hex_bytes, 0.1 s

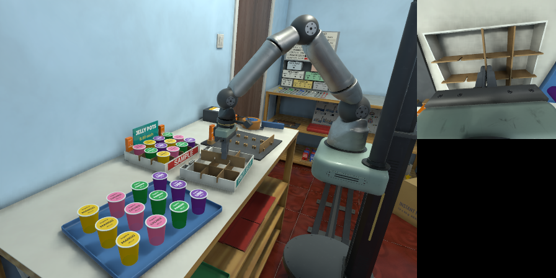R 80 428 959, 2 100 0, -40 0 -92, 2. Base. Camera 1262, 1 35 94, 100 -4 0

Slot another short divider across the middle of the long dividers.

8028028227FD7EB7FFFFF800800800
